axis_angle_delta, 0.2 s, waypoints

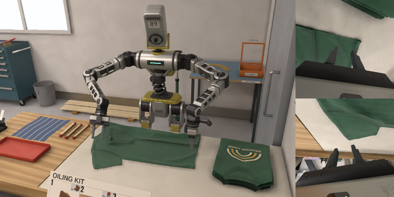R 596 -219 924, 64 6 -76, -29 94 -16, 40. L 506 321 907, 2 0 -100, 100 5 2, 40. Base. Camera 1728 499 1729, -86 -30 -40, -31 95 -4

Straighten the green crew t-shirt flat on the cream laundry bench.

right position: 3.2 0.7 -1.3; rotation: 0.54 -0.42 -0.73 7.6
left position: 2.2 0.1 -1.1; rotation: 0.06 -0.97 0.23 0.1
base: 0.0 0.0 0.0
